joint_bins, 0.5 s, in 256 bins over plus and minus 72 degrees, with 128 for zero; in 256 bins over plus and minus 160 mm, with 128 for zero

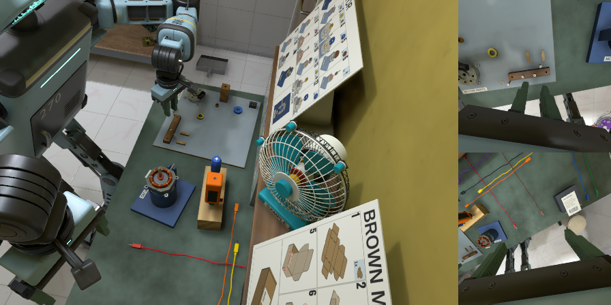R joints 150 52 -102 69 -74 116 -153, 499 -439 423, 0 0 -100, -16 -99 0, 110. L joints 105 42 -84 125 88 -94 66, 381 149 141, 0 0 -100, -30 -95 0, 24. Torso joints 453. Base. Camera 728 -528 943, -11 58 -81, 95 30 9

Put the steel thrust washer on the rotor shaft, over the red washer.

128 128 128 128 128 128 128 255 111 163 119 140 107 143 92 65 128 128 128 128
